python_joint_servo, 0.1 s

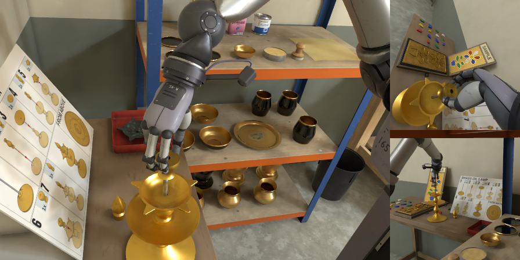R joints 144 7 27 90 8 -31 -50, 531 39 258, 0 0 -100, 52 85 0, 29, tips 14 19 104, 21 61 105, 5 61 105, -9 36 47. Torso joints 768. Base. Camera 549 392 578, -12 -79 -60, -99 7 10
arm.servo_j([2.516, 0.118, 0.474, 1.575, 0.140, -0.547, -0.879])
arm.gripper.move(0.029)
arm.move_thumb(0.014, 0.019, 0.104)
arm.move_index(0.021, 0.061, 0.105)
arm.move_middle(0.005, 0.061, 0.105)
arm.move_ring(-0.009, 0.036, 0.047)
torso.move(0.768)
base.move(0.000, 0.000, 0.000)

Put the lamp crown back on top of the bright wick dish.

arm.servo_j([2.507, 0.120, 0.475, 1.584, 0.138, -0.532, -0.884])
arm.gripper.move(0.014)
arm.move_thumb(0.016, 0.039, 0.098)
arm.move_index(0.019, 0.049, 0.102)
arm.move_middle(0.005, 0.051, 0.102)
arm.move_ring(-0.009, 0.037, 0.047)
